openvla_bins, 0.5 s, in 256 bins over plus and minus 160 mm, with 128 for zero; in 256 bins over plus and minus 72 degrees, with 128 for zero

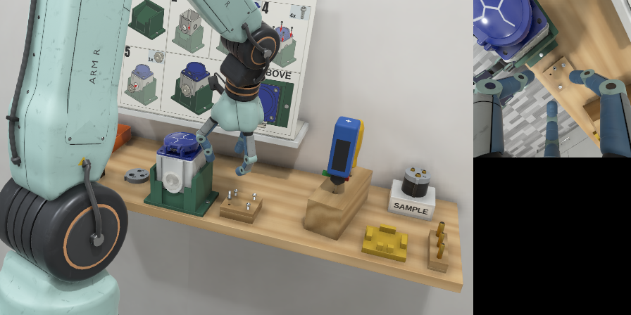R -12 -1 1007, -14 75 65, 99 8 12, 56, tips 0 -37 147, 31 18 147, -31 18 147. Base. Camera 591, 6 -89 -46

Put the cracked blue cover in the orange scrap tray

105 96 126 134 67 90 152 128 120 128 135 132 128 121 132 128 128 128 128
